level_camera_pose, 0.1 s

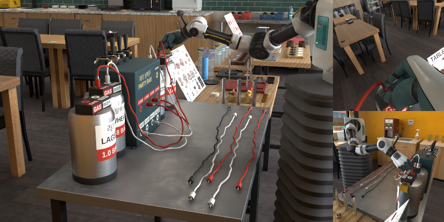R -33 327 2066, -69 68 -26, -38 -4 92, 0, tips 19 34 124, 18 52 126, 6 45 63, -10 42 57, -22 41 51. Base. Camera 630, 0 30 95, 100 0 0
R492582766431568474462496592000t500500500i500500500m500500500r500500500l500500500 B500500500

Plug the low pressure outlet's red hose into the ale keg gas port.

R492587767433569474462498593000t498517494i501483492
